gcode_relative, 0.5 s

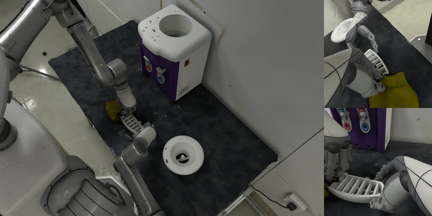R 442 -25 30, 11 56 -82, 98 -19 0, 39, tips 14 23 134, 25 77 136, 7 78 136, -12 71 131. L 459 95 62, -6 22 -97, 18 96 21, 1, tips 16 -37 135, 26 -53 135, 9 -54 137, -11 -51 131. Base. Camera 100 -424 1088, 41 32 -85, 64 -77 1

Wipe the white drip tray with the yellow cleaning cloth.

T1 G91 G1 X0.0 Y0.0 Z0.0 A0.0 B0.0 C0.0 S23.7
T2 G91 G1 X4.7 Y-3.6 Z-2.2 A0.0 B0.0 C0.0 S0.0
